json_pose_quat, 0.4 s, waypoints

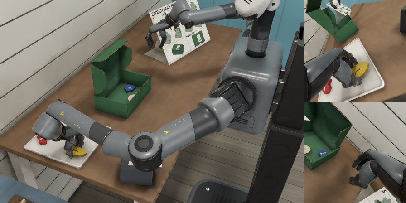R 541 -301 956, 6 2 -100, 98 18 6, 31, tips 17 23 123, 26 70 124, 6 71 125, -15 71 121. L 602 346 801, 0 2 -100, -10 99 2, 39, tips 16 -18 123, 26 -74 125, 6 -73 124, -14 -68 121. Base. Camera -11 1026 1682, 32 -74 -60, -92 -40 1
{"right": {"position": [0.541, -0.301, 0.956], "rotation": [0.016, 0.641, 0.767, 0.024], "gripper": 0.031, "thumb": [0.017, 0.023, 0.123], "index": [0.026, 0.070, 0.124], "middle": [0.006, 0.071, 0.125], "ring": [-0.015, 0.071, 0.121]}, "left": {"position": [0.602, 0.346, 0.801], "rotation": [0.001, -0.052, 0.999, 0.008], "gripper": 0.039, "thumb": [0.016, -0.018, 0.123], "index": [0.026, -0.074, 0.125], "middle": [0.006, -0.073, 0.124], "ring": [-0.014, -0.068, 0.121]}, "base": [0.000, 0.000, 0.000]}

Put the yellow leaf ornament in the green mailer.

{"right": {"position": [0.542, -0.301, 0.956], "gripper": 0.032, "thumb": [0.016, 0.023, 0.123]}, "left": {"position": [0.600, 0.342, 0.832], "rotation": [0.001, -0.060, 0.998, 0.008], "gripper": 0.025, "thumb": [0.018, -0.030, 0.122], "index": [0.025, -0.063, 0.123], "middle": [0.006, -0.070, 0.124], "ring": [-0.014, -0.066, 0.121]}}
